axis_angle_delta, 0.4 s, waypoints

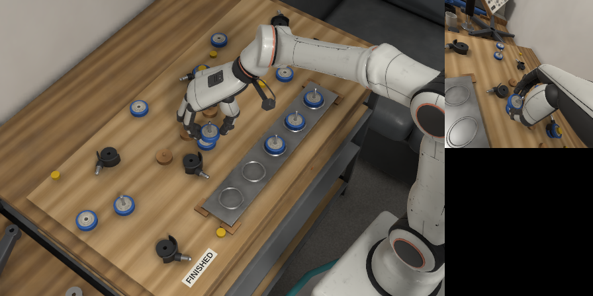R 600 80 107, 2 0 -100, 69 73 1, 42, tips 22 34 176, 33 98 178, 9 98 178, -14 61 79, -31 60 72. Base. Camera 5 650 1190, 40 -41 -82, -72 -69 -1

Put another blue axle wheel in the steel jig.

position: -8.5 -2.1 -1.0; rotation: -0.06 0.58 -0.81 2.0; gripper: 2.7; thumb: 0.1 1.4 -0.3; index: -0.1 -0.7 -0.1; middle: 0.0 -0.7 -0.2; ring: 0.0 0.0 0.0; little: 0.1 0.0 0.0
base: 0.0 0.0 0.0
